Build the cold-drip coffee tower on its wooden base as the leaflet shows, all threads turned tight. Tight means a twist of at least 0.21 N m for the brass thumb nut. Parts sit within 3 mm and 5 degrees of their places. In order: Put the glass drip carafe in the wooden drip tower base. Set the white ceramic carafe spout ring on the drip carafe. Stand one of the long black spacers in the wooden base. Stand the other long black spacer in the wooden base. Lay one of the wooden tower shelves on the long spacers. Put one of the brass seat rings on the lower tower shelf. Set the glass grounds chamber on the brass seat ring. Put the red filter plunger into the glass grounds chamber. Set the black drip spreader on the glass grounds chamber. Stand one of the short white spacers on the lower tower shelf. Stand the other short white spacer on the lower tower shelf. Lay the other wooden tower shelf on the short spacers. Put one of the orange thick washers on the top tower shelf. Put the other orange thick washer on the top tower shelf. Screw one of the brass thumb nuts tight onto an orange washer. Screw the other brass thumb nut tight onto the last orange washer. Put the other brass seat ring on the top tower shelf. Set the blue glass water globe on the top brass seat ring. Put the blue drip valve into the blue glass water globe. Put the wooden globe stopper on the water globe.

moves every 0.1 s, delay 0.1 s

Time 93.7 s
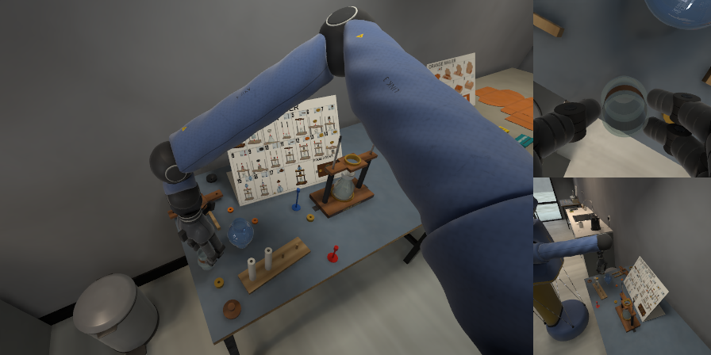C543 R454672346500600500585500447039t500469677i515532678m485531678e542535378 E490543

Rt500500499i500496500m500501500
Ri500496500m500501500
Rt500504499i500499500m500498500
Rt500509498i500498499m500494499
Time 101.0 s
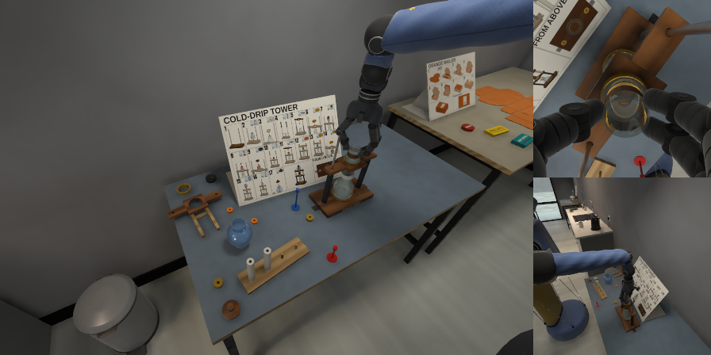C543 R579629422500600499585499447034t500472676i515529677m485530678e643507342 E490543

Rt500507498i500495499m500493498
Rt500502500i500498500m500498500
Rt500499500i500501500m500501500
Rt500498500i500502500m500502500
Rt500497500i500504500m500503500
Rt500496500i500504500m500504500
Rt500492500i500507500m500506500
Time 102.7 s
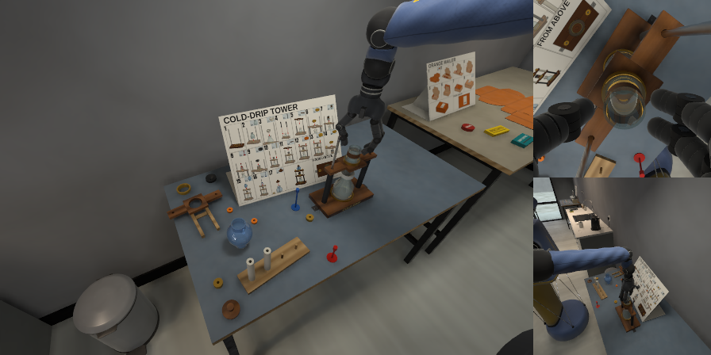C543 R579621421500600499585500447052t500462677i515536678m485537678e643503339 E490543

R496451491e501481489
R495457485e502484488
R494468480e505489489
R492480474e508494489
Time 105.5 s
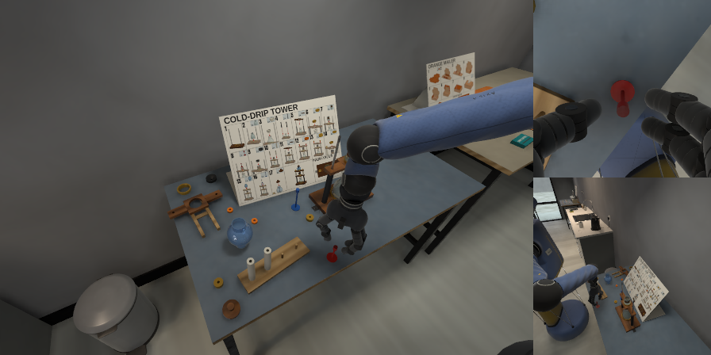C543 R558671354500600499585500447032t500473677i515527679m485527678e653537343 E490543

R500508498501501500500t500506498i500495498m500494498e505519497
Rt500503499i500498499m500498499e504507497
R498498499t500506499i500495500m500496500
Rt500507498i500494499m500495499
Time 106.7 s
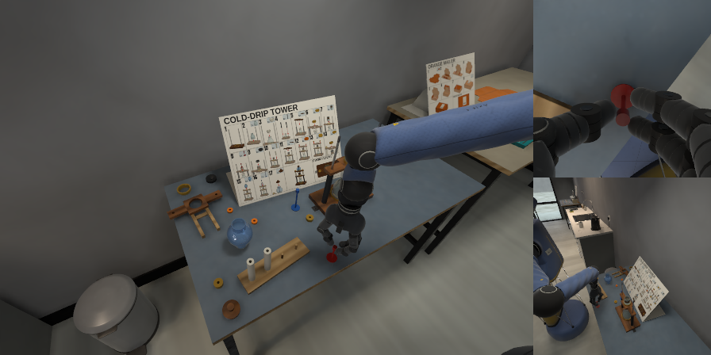C543 R558674354500600500584500447009t500484676i515516678m485516678e654542343 E490543

Rt500504500i500495500m500495500
Rt500499500i500495500m500501500
Ri500495500m500501499
Rt500502499i500499500m500497499
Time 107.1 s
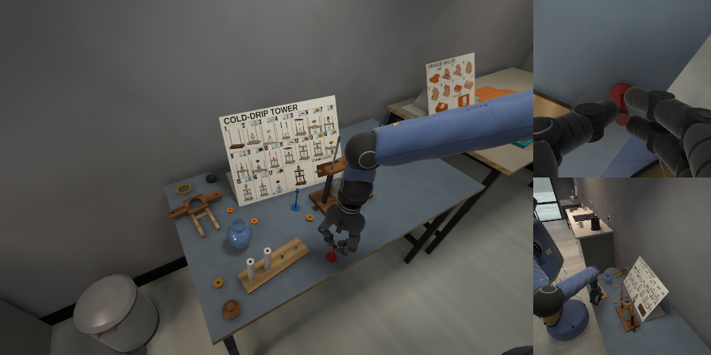C543 R558674354500600500584500447006t500484677i515510678m485516678e654542343 E490543

Rt500506499i500499499m500494499
Rt500508497i500497498m500492498
Rt500509497i500496498m500492497
Rt500507497m500491497
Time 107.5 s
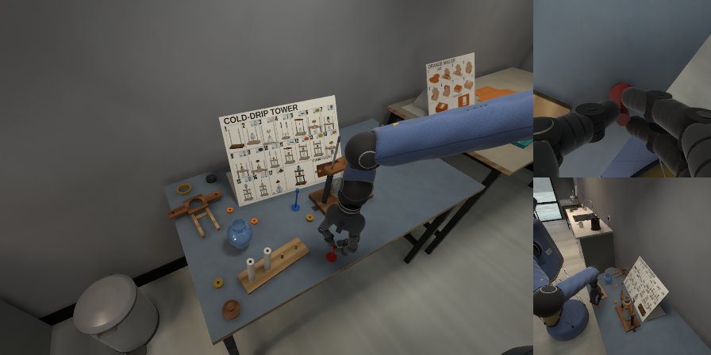C543 R558674354500600500584500447001t500487676i515507677m485515679e654542343 E490543

hold
hold
R499488499
R500476501500500499500
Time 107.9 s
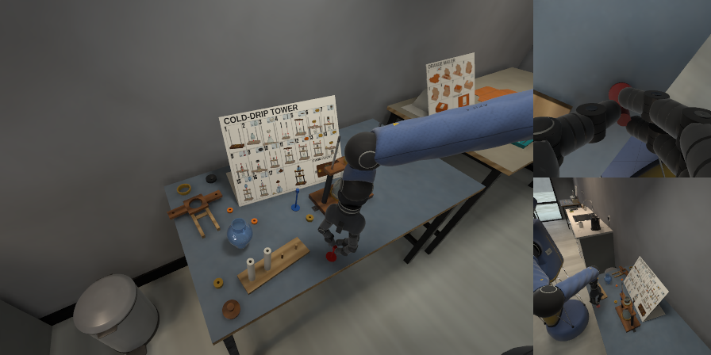C543 R558673354500600500585500447000t500487676i515506676m485515679e654541342 E490543

R502463506499500499500
R503453512498500499500
R505447520498500499500e505471488
R507446528498500498500
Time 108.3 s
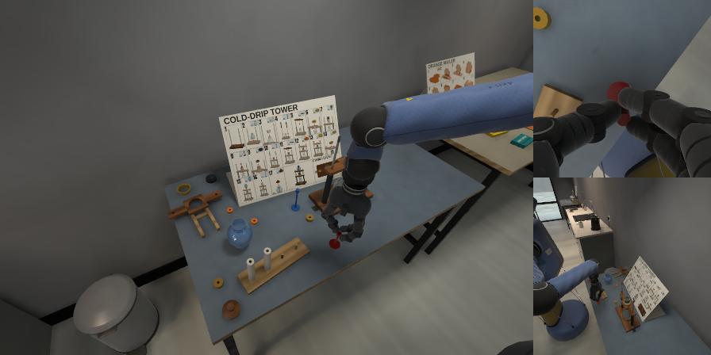C543 R560654360501600499584499447000t500487676i515506676m485515679e657531338 E490543

R509447534498500498500
R510450536498499499500
R512453538e500480493
R512455540499500499500e494479498
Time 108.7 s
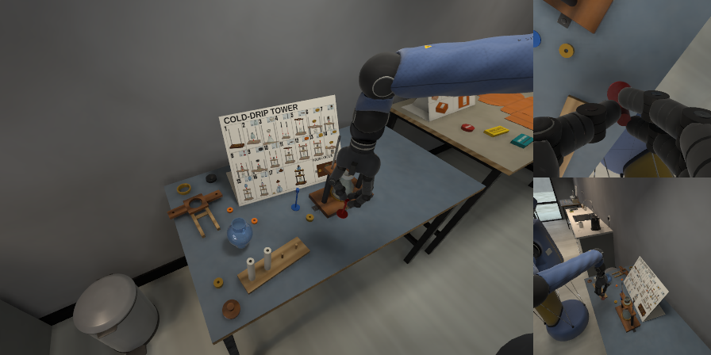C543 R565632375502600496585497447000t500487676i515506676m485515679e657521335 E490543

R512456542m500490496e490481502
R512457543499500498500e489481504
R513459543e485474504
R513461544499500499500e479465504
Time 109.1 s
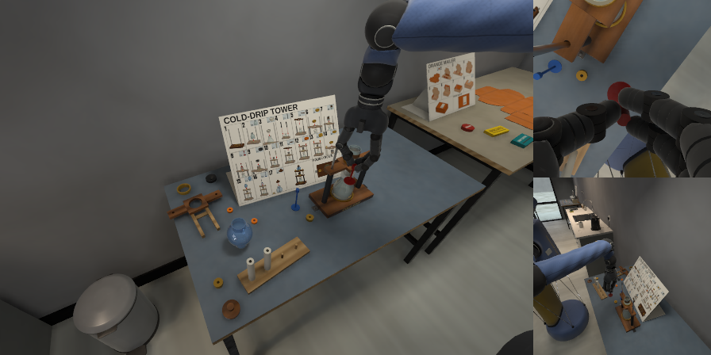C543 R571614394503600494585495447000t500487676i515506676m485515679e652511335 E490543

R513463545499500499500e470453504
R514467545499500498500e464451505
R512475540e464460506
R510487533500500498500e470477509
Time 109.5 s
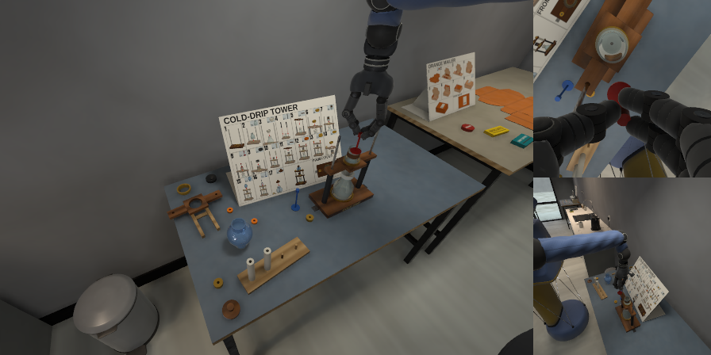C543 R577600414504600491585492447000t500487676i515506676m485515679e639491337 E490543

R509501525500500498500e479494513
R506511518500500498500
R503517509499500499500
R500516503
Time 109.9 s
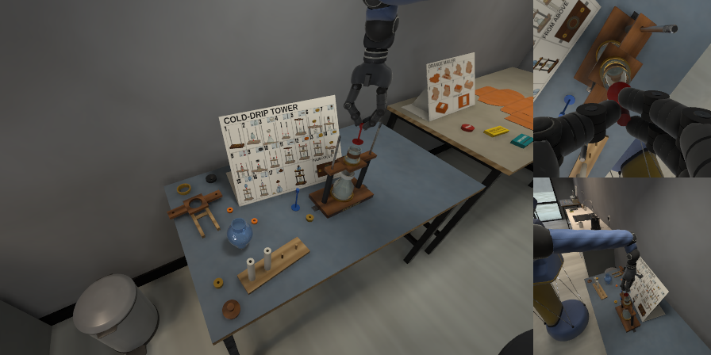C543 R580604422505599489584490447000t500487676i515506676m485515679e631490342 E490543

R499509499
R499502498
hold
hold
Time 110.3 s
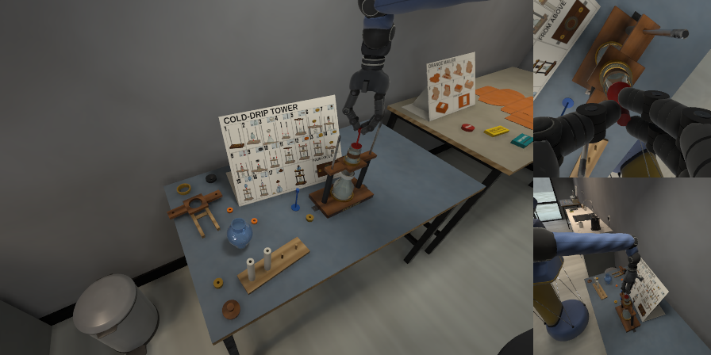C543 R580607423505599489584490447000t500487676i515506676m485515679e632492343 E490543

R500501499502500500500
R501503499504500501500
R501503498504500502500
R500502498
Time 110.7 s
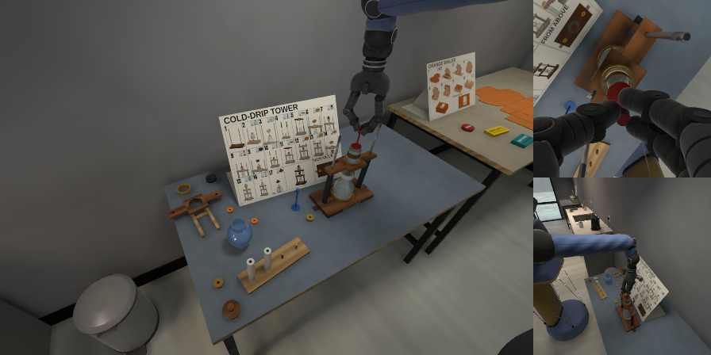C543 R580609423504600493585493447000t500487676i515506676m485515679e636493341 E490543

R499500499501500501500
hold
Rt500505499m500489496
hold
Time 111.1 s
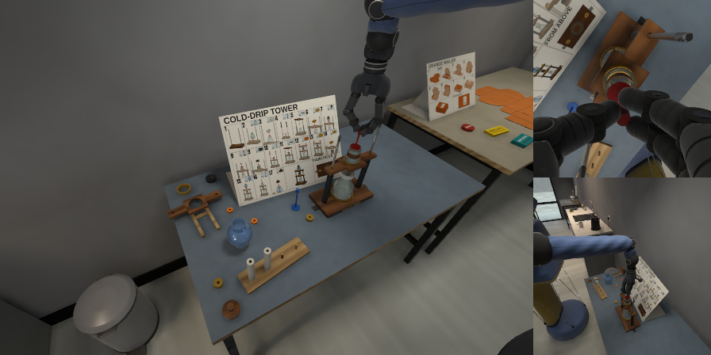C543 R580609423503600494585494447000t500487676i515506676m485515679e637494340 E490543

hold
R500499498
R500500498
R500502498
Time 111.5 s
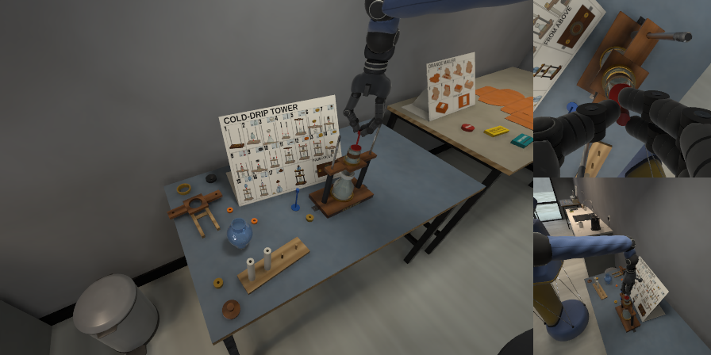C543 R580609423503600494585494447001t500487677i515506676m485514679e637494340 E490543

R499503498
R499503499
R499502499
R499501498
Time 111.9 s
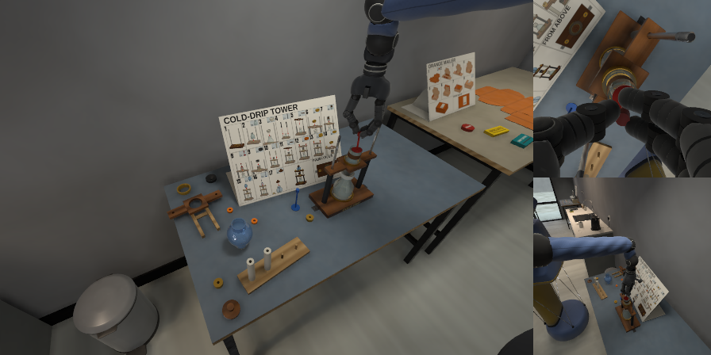C543 R580611423503600494585494447001t500487677i515506676m485514679e637495341 E490543

hold
hold
R499498499
R499500499
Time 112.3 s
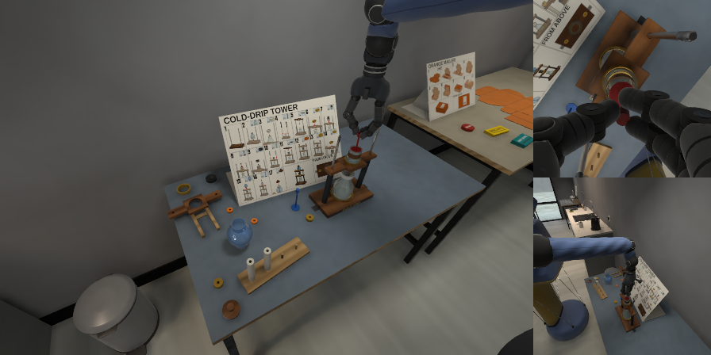C543 R580611423503600494585494447001t500487677i515506676m485514679e637495341 E490543

R499507499
R499515499
R500521499
R499521498
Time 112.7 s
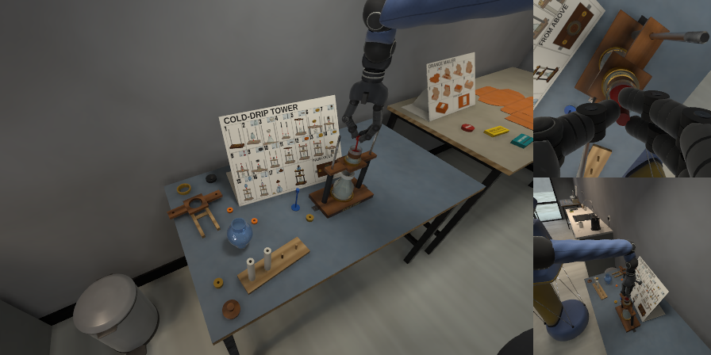C543 R580618423503600494585494447001t500487677i515506676m485514679e637499342 E490543

R499516498e498507505
R499510498e498505504
R499504498
hold
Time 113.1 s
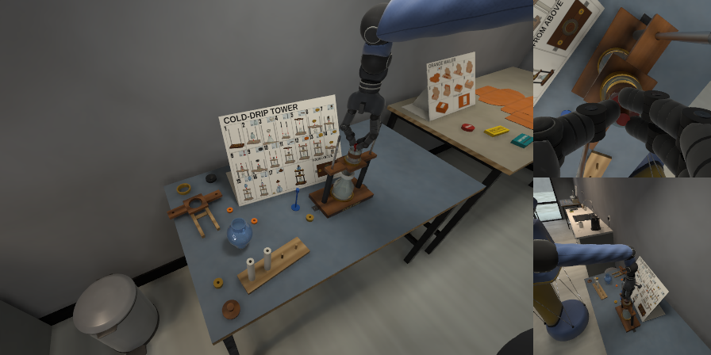C543 R580623423503600494585494447001t500487677i515506676m485514679e637500343 E490543

hold
Rt500503499m500495498
Rt500501500m500499500
Rt500498500i500502500m500501500
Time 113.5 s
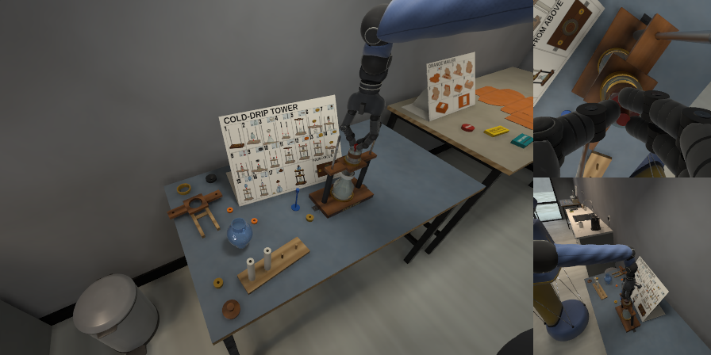C543 R580623423503600494585494447001t500487677i515506676m485515679e637500343 E490543

Rt500497500i500503500m500502500
Rt500495500i500505500m500503499
Rt500491500i500511501m500507499
Rt500489500i500512501m500508499
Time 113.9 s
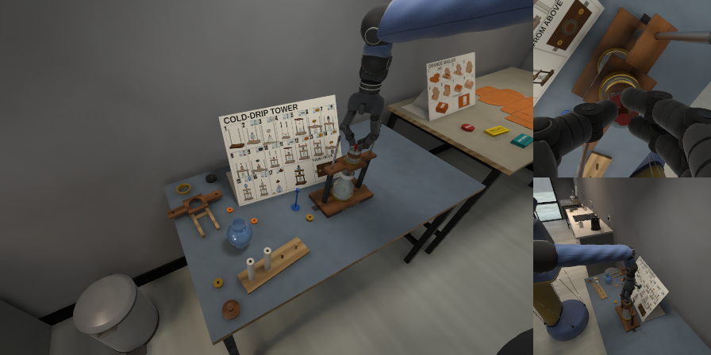C543 R580623423503600494585494447009t500483677i515511676m485519678e637500343 E490543

Rt500490500i500510502m500504500
Rt500496500i500506501
Rt500501500m500499500
Rm500499500
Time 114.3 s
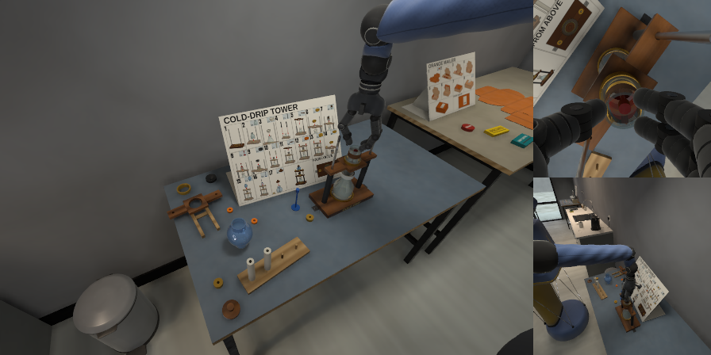C543 R580623423503600494585494447025t500474677i515520678m485523678e637500343 E490543

Rt500502500i500501500
R499498499
hold
R499496499i500501500
R499492499
R499491499
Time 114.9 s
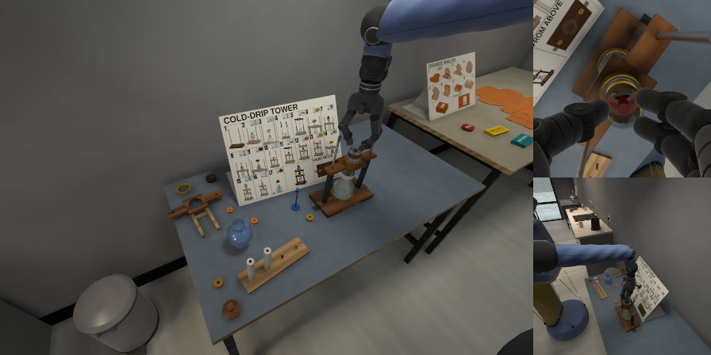C543 R580623423503600494585494447023t500476677i515522678m485522678e637500343 E490543

hold
hold
hold
hold
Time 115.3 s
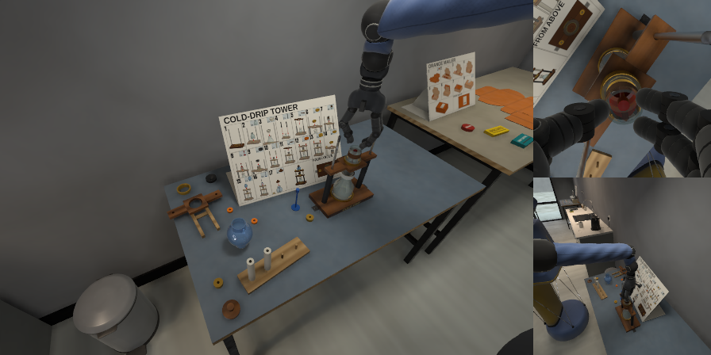C543 R580621423503600494585494447023t500476677i515522678m485522678e637499343 E490543

R498488498t500496500i500504500m500504500
R496477499t500488500i500513500m500512500
R489468500t500483500i500517500m500517500
R480465501
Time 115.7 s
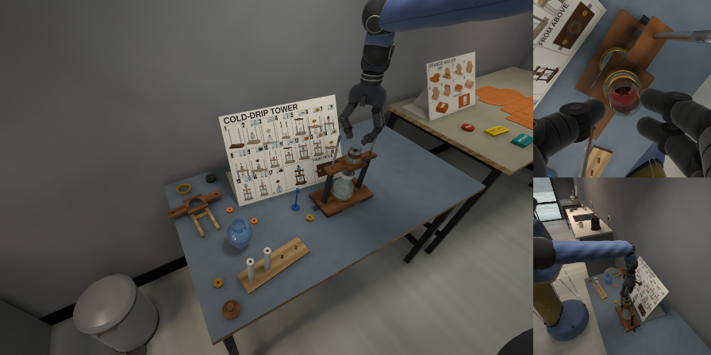C543 R578613423503600494585495447043t500466677i515532678m485532678e636496342 E490543

R468468503
R457474505501500500500e471486512
R448484506e464489517
R441491507
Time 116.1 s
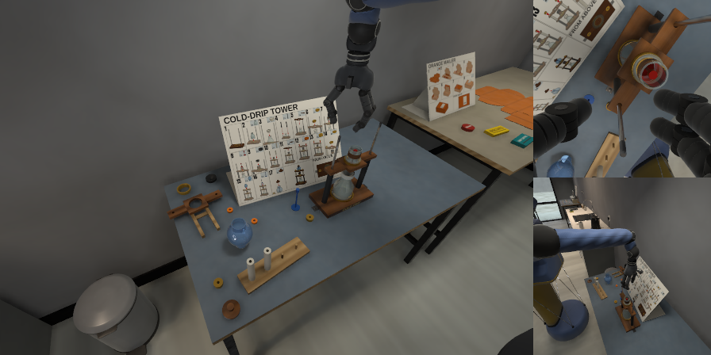C543 R561603425503600495585495447058t500459677i515539678m485540678e624489346 E490543

R438496507
R438499507
R439500507501500501500e457503521
R438500506e455502519
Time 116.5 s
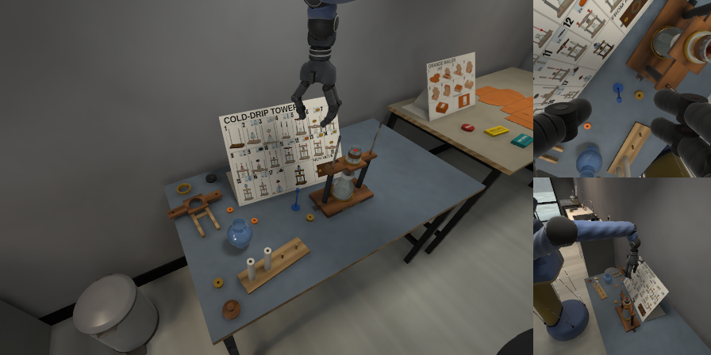C543 R535602429503600495585495447058t500459677i515539678m485540678e605489355 E490543

R438499506
R438500506
R439501507501500501500
R438501507
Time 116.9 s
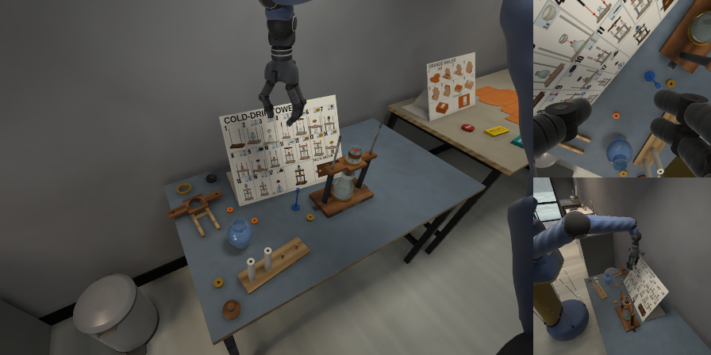C543 R508603432503600496585495447058t500459677i515539678m485540678e584490362 E490543

R439500507
R438500506e444508509
R438500506502500501500
R438500506
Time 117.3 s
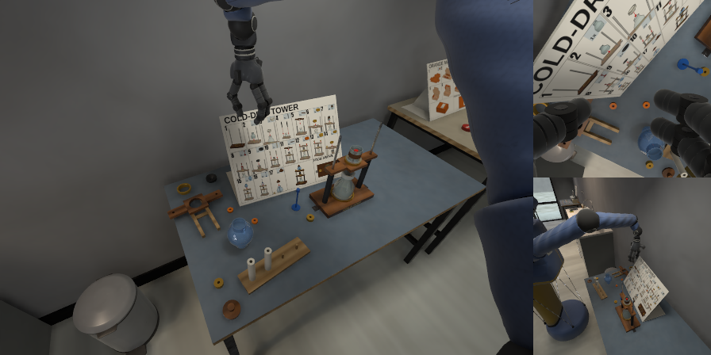C543 R481603435502600496585496447058t500459677i515539678m485540678e560493366 E490543

R439500507
R439501507
R440505507
R443510507502499501500
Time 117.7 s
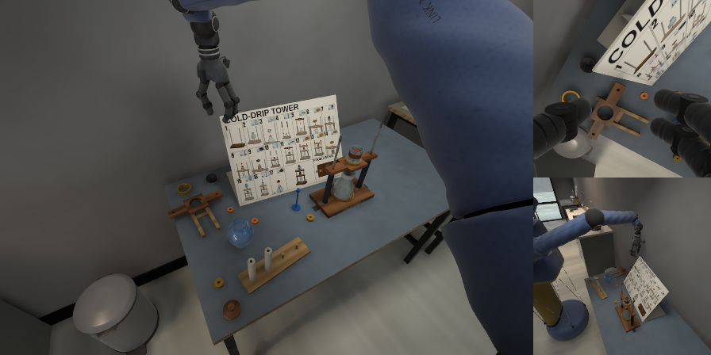C543 R455605439502600496584496447058t500459677i515539678m485540678e533499366 E490543

R452518506
R463526505
R474536505
R483545505
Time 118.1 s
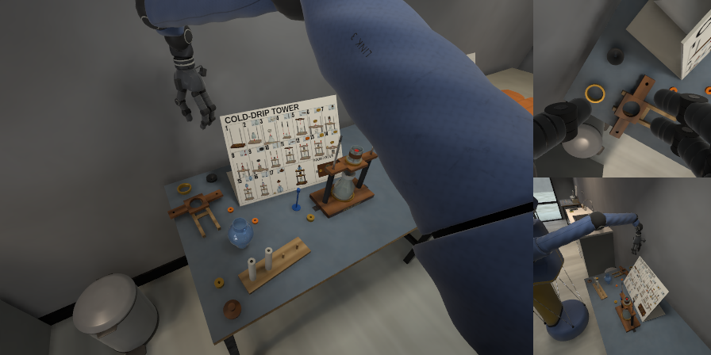C543 R438616442501600497585497447058t500459677i515539678m485540678e515511366 E490543

R493554504502500500500
R500558504
R505560502
R507561502501500501500
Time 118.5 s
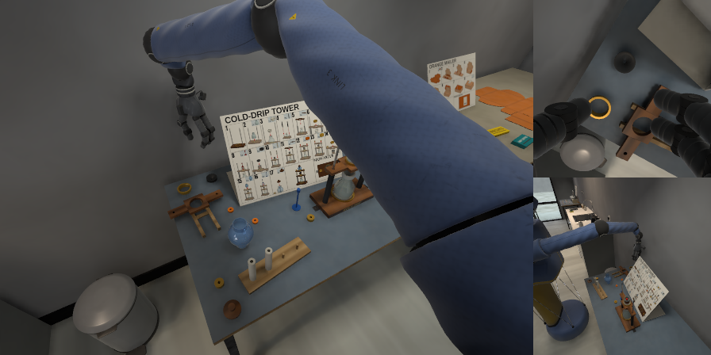C543 R437641444502600498585498447058t500459677i515539678m485540678e512527369 E490543

R507561502
R507559502502500501500e502549507
R506555502
R506549502
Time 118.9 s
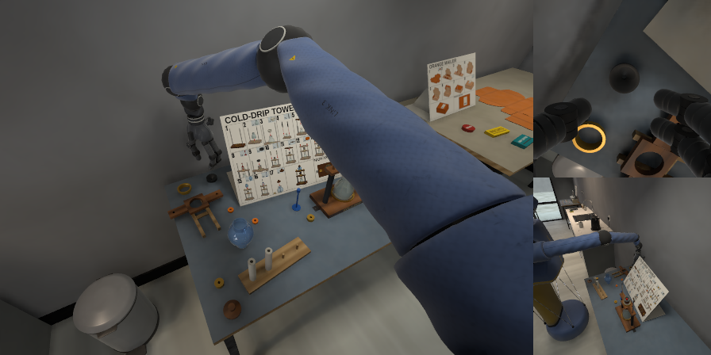C543 R440668446501600499585499447058t500459677i515539678m485540678e514545372 E490543

R504536501
R502522499
R501509499
hold
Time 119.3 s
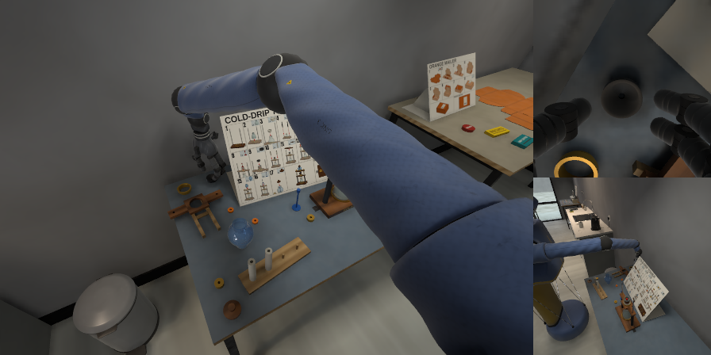C543 R441680447500600500585499447058t500459677i515539678m485540678e513553372 E490543

hold
hold
R499507500e491518497
R498516501e487529495
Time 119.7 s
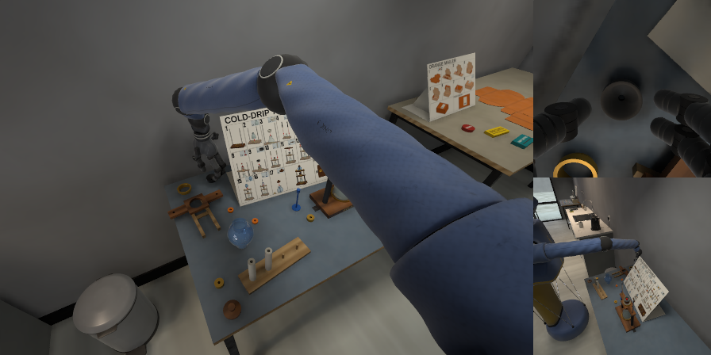C543 R441681448500600500585500447058t500459677i515539678m485540678e513555372 E490543

R498519499e488528494
R499515499
R499508498
hold
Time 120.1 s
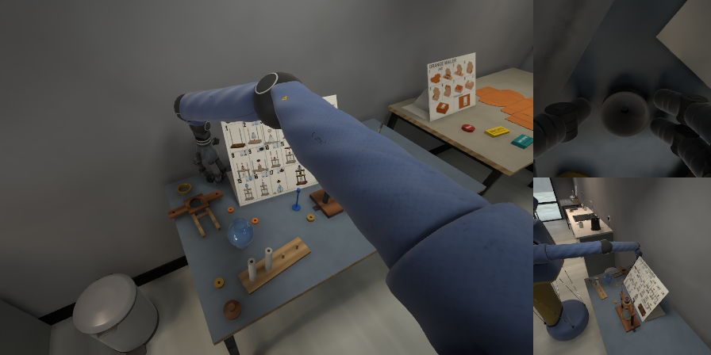C543 R440687448500600500585500447058t500459677i515539678m485540678e510562371 E490543

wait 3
R500499498
hold
hold
Rt500505500i500495500m500495500
hold
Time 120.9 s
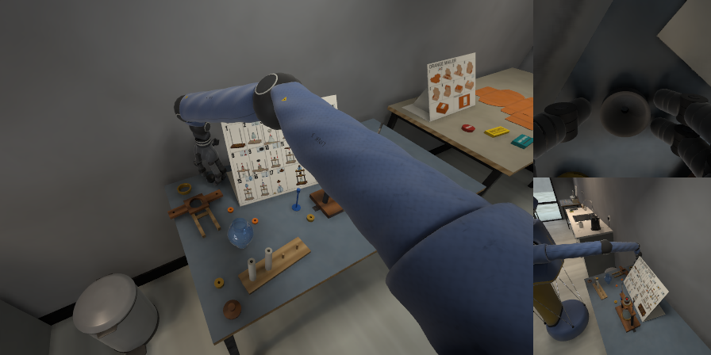C543 R440687448500600500585500447057t500459677i515539678m485539678e511562371 E490543

Rt500505500m500495500
Rt500505500i500495500m500495500
Rt500505500i500495500m500495500
Rt500505500i500495500m500495500
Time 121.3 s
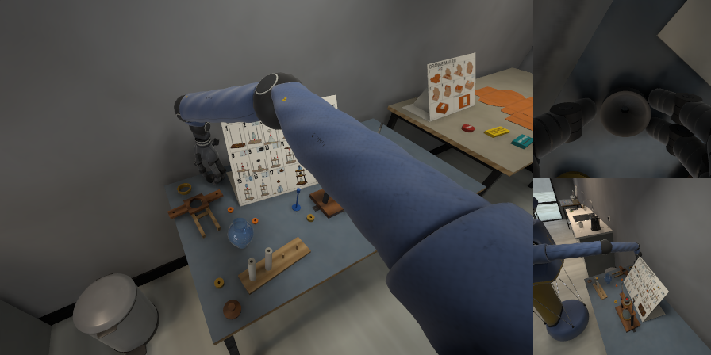C543 R440687448500600500585500447045t500465677i515533678m485533678e511562371 E490543

Rt500505500i500495500m500495500
Rt500505500i500495500m500495500
R501500498t500501500i500500501m500499500
Rt500505498i500498499m500497499
Rt500509497i500495498m500495498
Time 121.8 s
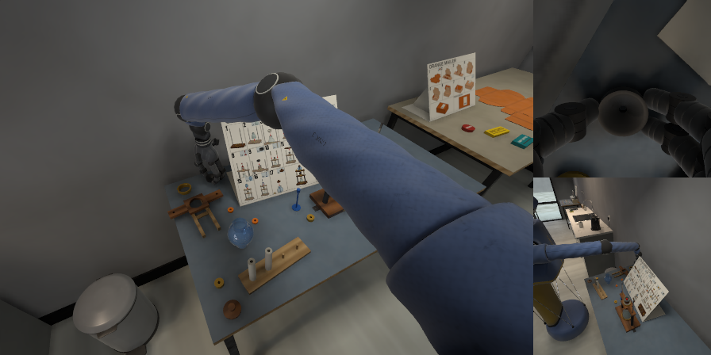C543 R440687448500600500585500447040t500467677i515530679m485530679e511562372 E490543

Rt500511497i500493498m500492498
R500493499
R499483498i500493498m500492498
R498467498
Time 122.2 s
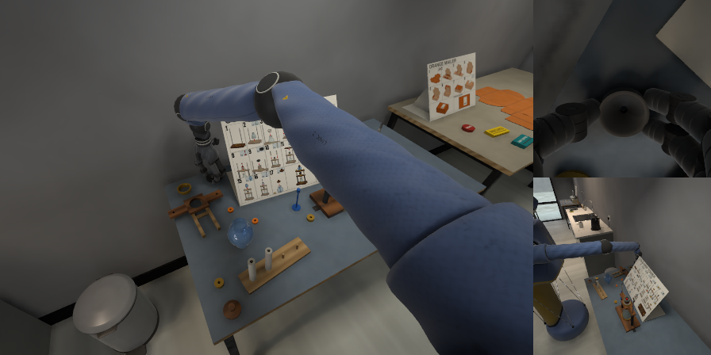C543 R440685447500600500585500447038t500469676i515529678m485530678e512560372 E490543

R497452497500501500500
R497441496
R496437495
R496435496
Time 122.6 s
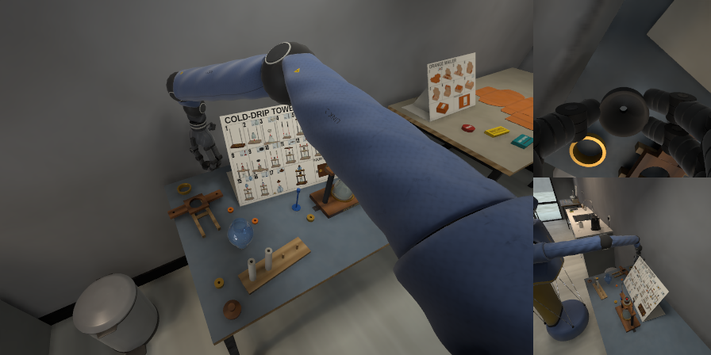C543 R439661446500600501585500447038t500469676i515529678m485530678e516544373 E490543

R495435497
R495435496
R495435496
R497435496e488459486
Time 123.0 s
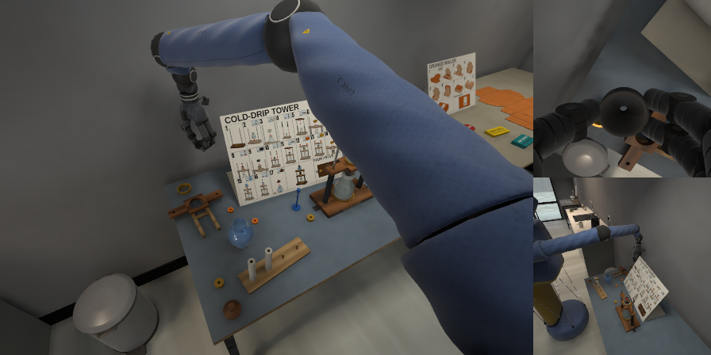C543 R437633445500600501585500447038t500469676i515529678m485530678e516526370 E490543

R501436495e491459486
R509441494e501460487
R519452493e512462490
R531463492
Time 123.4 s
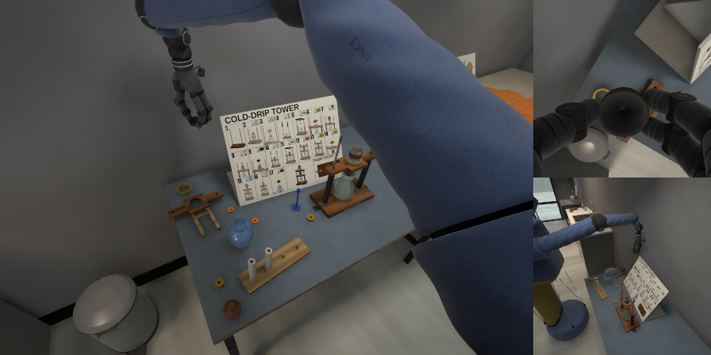C543 R441608443500600501585500447038t500469676i515529678m485530678e520505365 E490543

R542472491
R552482490
R559490488
R563495488
